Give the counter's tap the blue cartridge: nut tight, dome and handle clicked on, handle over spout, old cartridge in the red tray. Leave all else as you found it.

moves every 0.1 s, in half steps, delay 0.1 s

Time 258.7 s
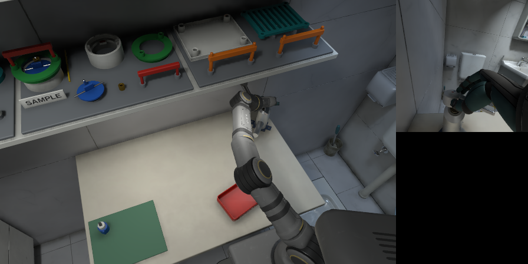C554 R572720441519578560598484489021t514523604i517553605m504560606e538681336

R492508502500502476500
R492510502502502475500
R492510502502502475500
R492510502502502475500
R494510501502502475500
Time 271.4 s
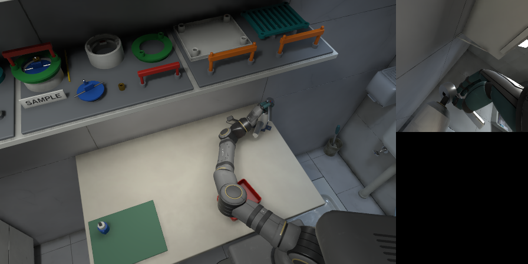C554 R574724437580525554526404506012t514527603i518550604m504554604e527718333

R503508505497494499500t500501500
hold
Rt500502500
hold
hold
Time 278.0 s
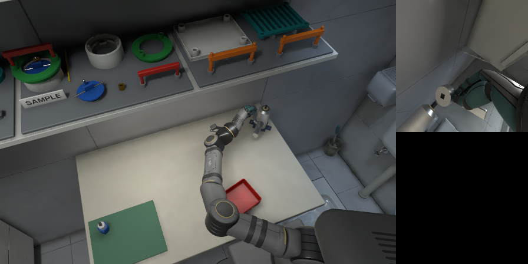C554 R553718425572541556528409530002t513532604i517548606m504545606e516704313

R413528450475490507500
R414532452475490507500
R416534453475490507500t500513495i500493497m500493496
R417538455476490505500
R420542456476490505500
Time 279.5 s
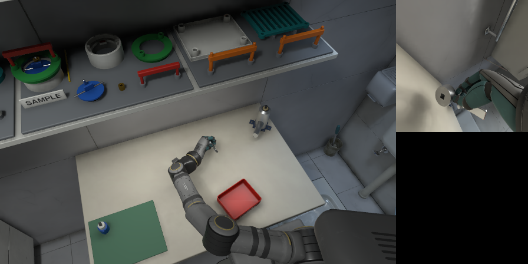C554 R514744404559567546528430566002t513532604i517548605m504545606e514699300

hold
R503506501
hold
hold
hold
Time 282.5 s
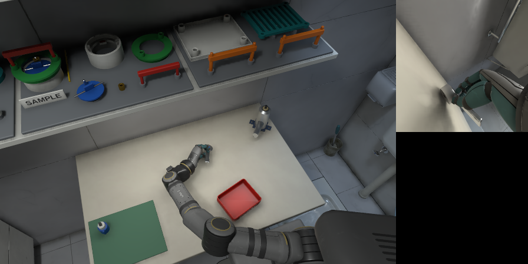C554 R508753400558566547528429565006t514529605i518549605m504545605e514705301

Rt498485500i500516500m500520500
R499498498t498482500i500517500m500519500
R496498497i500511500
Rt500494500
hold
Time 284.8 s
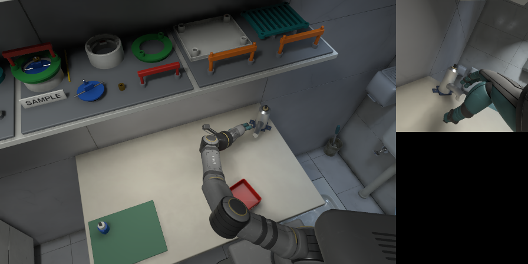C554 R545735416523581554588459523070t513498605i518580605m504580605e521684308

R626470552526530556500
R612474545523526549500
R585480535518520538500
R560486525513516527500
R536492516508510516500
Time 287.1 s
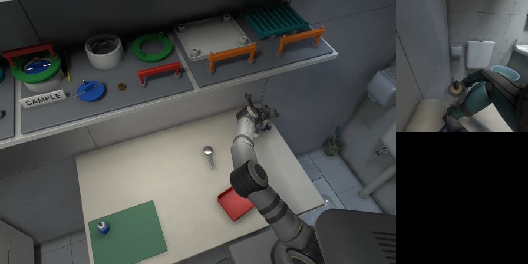C554 R573736441503574567600500495057t513506605i518575605m504576605e536682334

Rt500505500i500494500m500495500
Rm500495500
Rt500505500i500495500m500495500
Rt500505500i500495500m500495500
Ri500499500m500495500
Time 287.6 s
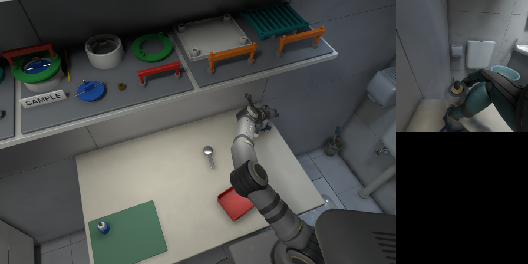C554 R573737441503574567600500495051t513507604i518571605m504572605e536683334

Rt500499500m500498500
Rt501517498i500489499m500495499
Rt502535492i499477496m500489498
Rt504546483i499469492m500484496
hold
Rt505546481i499467490m500482495
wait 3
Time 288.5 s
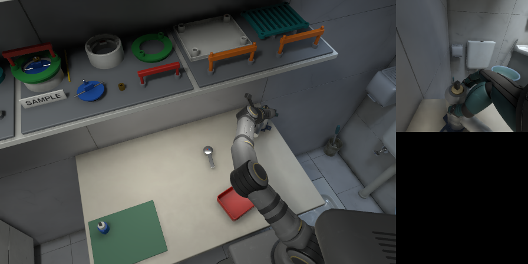C554 R573736441503574567600500495045t512511605i516569605m502568605e536682334

hold
R503484501
R503468501
R503444501
R501424497
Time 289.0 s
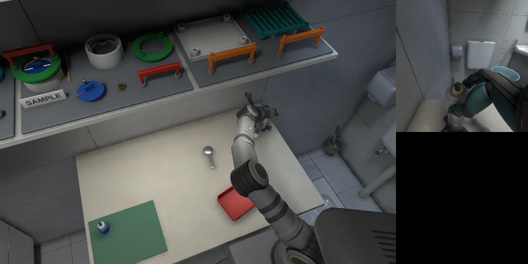C554 R573734442503574567600500495045t512511605i515569605m502568605e536682334

R500428500
R500436500
R501454502
R503468501t503545481
hold
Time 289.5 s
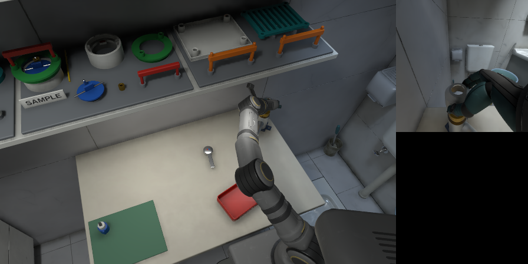C554 R573722441503574567600500495045t514511605i515569605m502568605e538677332

R502490499
R500496500
Rt502545481
hold
hold
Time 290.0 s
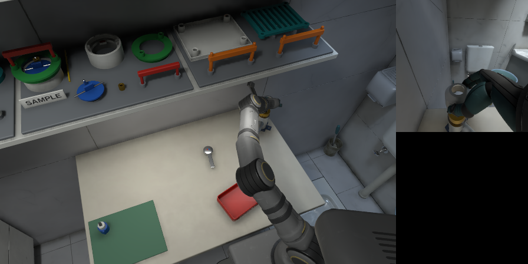C554 R573720441503574567600500495045t513511604i515569605m502568605e539676332

hold
R476496478499496498500t502541485i502471492m502485496
R450492455497492499500t501538488i503473494m502487497
R422494428497488499500t501535490i502475495
R407502415497486499500t502533491i500477495m501488497
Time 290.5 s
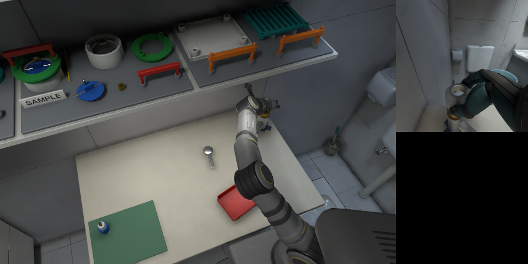C554 R569720438502574567600500497045t509511604i518568605m503569605e537675329

R404524412496484497500t504532492i499479496
R407550413496484497500t505532492i499480496m500488498e466490417
R414574419495484498500t506531493e467504429
R421592426496484500500t506530493i498481496m500489498
R430602435496484500500t506530493
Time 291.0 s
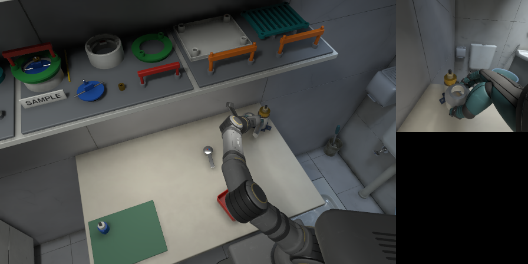C554 R551727421496576565600499508046t509510604i519568605m504569605e530671313

R437606441497486499500t506530493
R446604450496486497500
R456598457
R470590470497492499500
R483578483
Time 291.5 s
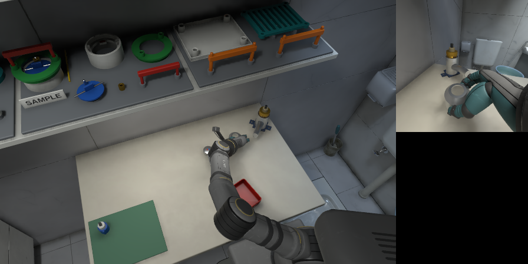C554 R539747411491577563599497517046t512510604i518568605m503568605e523678305

R495558494
R499540498
R500524500
R501514502t503523496i499486498m500492498
R501508502t501508500i500495500m500497500
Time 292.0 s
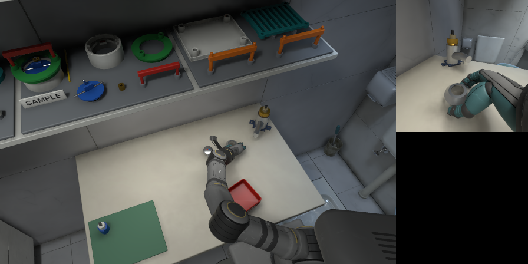C554 R537757409490577563598498518046t512510604i518568605m503568605e519685305

Rt500499500i500501500m500501500
Rt499499500i500501500m500502500
Rt500499500i500502500m500502500
Rt500499500i500502500m500502500
Rt500494499i500505500m500505500
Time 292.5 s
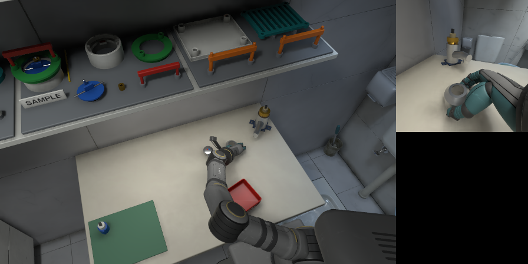C554 R537758409490577563598498518051t512507605i518571605m503570605e519686305

Rt500491500i500510500m500510500
Rt500491500i500510500m500510500
Rt500495500i500505500m500506500
hold
R502496499t501501500
R505476491
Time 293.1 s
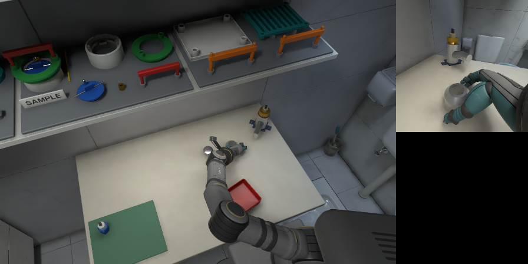C554 R537758409490577563598498518071t512497604i518581606m503581606e519686305

R508450485497500499500t500503500i500498500m500498500
R521424493490498498500t500503501i500499500m500499500
R535408508480496496500t500512501i500493501m500496500
R549396530471492494500t500502500i500497500
R563390550463490491500t500508500i500495500
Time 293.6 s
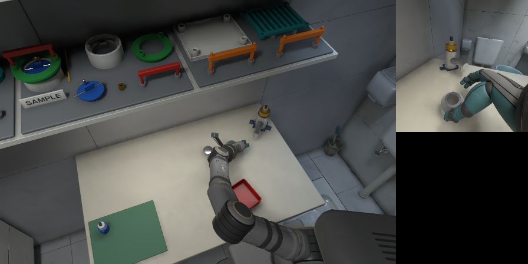C554 R539749408490580560598498519064t513502605i518578606m503579606e523678303

R576386564457488489500t500497499i500502499
R586388575452488487500i500502500
R595398586449488486500i500502500
R603414593448488487500
R607440598450486488500t500499500
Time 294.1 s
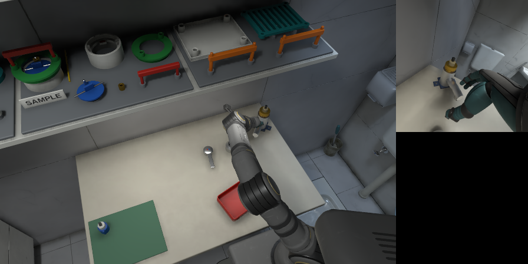C554 R553728419493594534596497527061t513503604i518577606m503577606e539665318

R607464596453488489500
R591484581463488491500
R571494562472492493500
R546498538483494497500
R528500522490496498500
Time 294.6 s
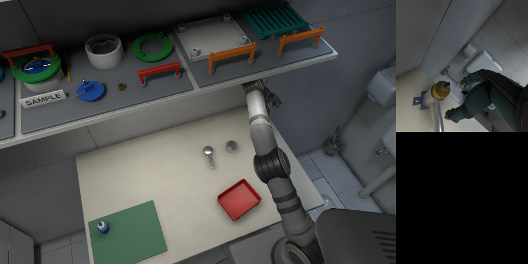C554 R572721435499600505594499534062t513502604i518577606m503577606e552675342

R515500513496498500500
hold
hold
hold
hold
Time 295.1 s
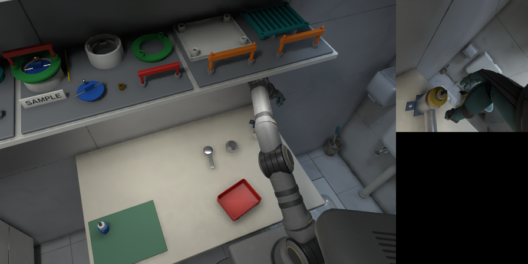C554 R575721437500600500593500536062t513502604i518577606m503577606e557680347

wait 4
R500498500
hold
hold
hold
R499522507
R496546515
R494562520
R495564522t500503500i500499500m500497500
R496560520t500504500m500499500
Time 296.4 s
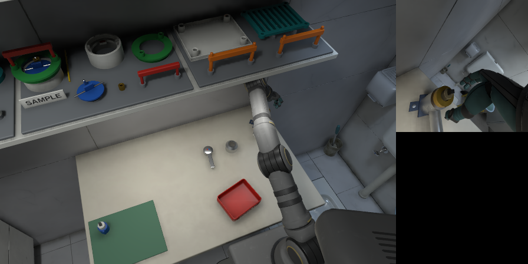C554 R574727439500600500593500536062t513502604i518577606m503577606e557683349

R495554518t501516499i499491500m500495499
R496538511t500501500i500497500m500499500
hold
Rt500493500
Rt500503500i500498500m500497500
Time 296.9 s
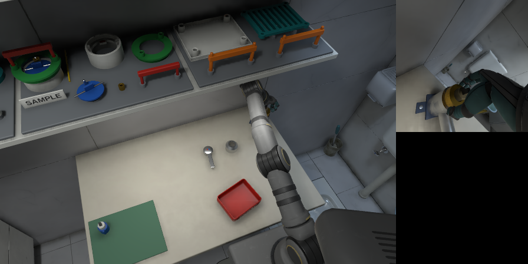C554 R574736442500600500593500536054t513507604i518573606m503574606e557689352

Ri500497500m500495500
Ri500497500m500495500
Rt500505500i500496500m500495500
Rt500504500i500496500m500495500
Rt500499500i500496500m500495500
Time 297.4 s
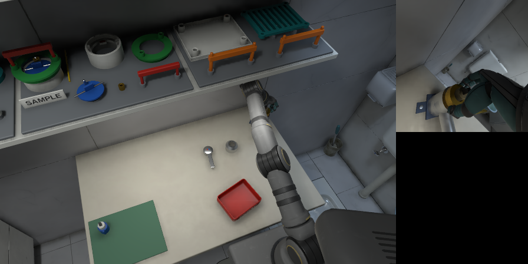C554 R573736442500600500593500536044t513511605i518569606m503568606e557689352

Ri500500499m500494500
Rt500506499i500496499m500498499
Rt501522496i500488498m500495498
Rt503534491i499480496m500491497
Rt503536488i499477494m501488496
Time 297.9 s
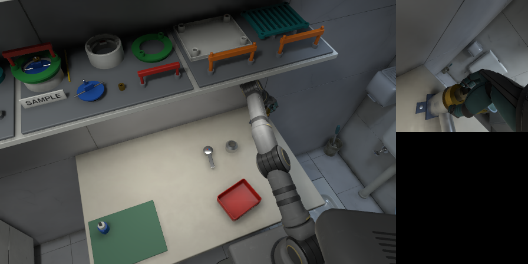C554 R573736442500600500593500536040t513513604i518566605m503565605e557689352

Rt503536488i499476494m501486496
Ri499475494
hold
R501500502t503536487
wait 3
R501498502500466500500
R501498502500434500500
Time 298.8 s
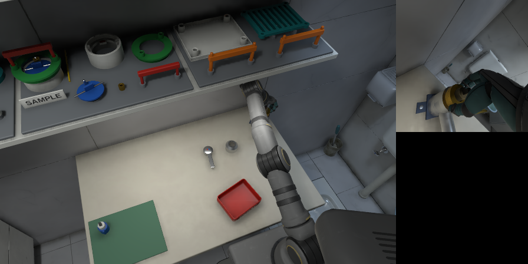C554 R573736442500600500593500536039t513513604i517566605m503564605e557689352

R500500500500400500500
R500500500500380500500
R499502498500368500500
R499502498500364500500
R497502499500362500500
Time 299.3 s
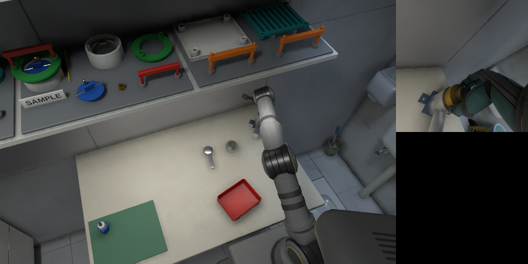C554 R574736442499600499557501582039t512513604i517565605m503564605e559672343

R497502499502360499500
R497500499502360499500
R497498499503360501500
R497498499502362504500
R497498499500368504500
